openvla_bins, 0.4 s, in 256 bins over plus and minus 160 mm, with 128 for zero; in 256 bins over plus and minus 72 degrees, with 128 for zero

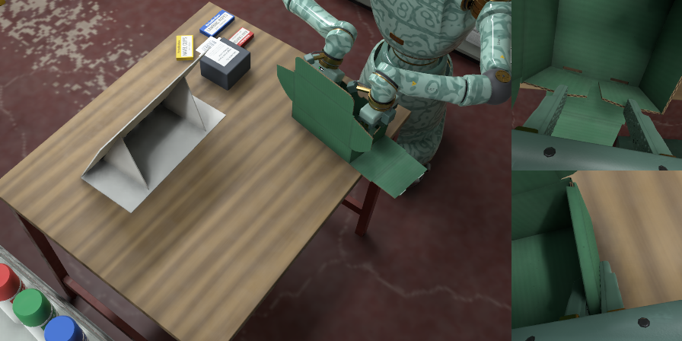R 166 -219 1853, -37 76 54, -68 -61 40, 9. L 327 -112 1714, -1 55 83, 72 -58 39, 68. Base. Camera 1459, 1 -55 -84

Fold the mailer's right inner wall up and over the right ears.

128 129 129 128 128 128 44 128 128 128 128 128 128 157 128 128 128
